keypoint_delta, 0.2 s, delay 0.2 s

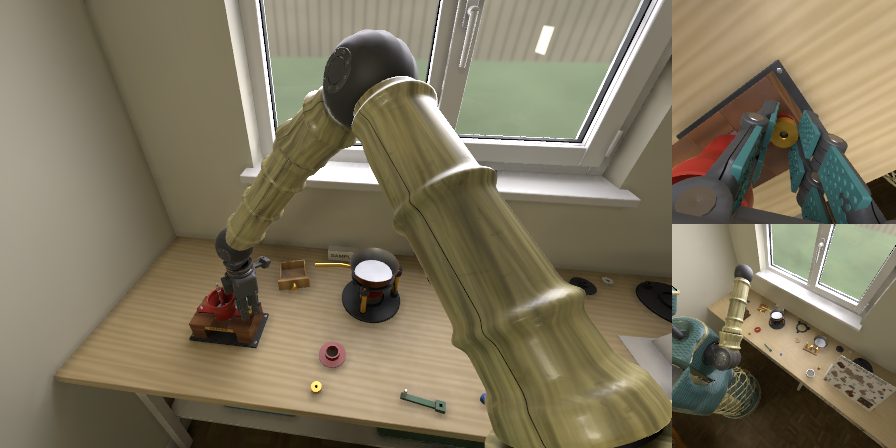R -242 683 543, -4 100 1, 51 3 -86, 22. Base. Camera 786, 0 59 81, 100 0 0

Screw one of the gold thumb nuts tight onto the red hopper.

R499500500529502495475500504 B500500500
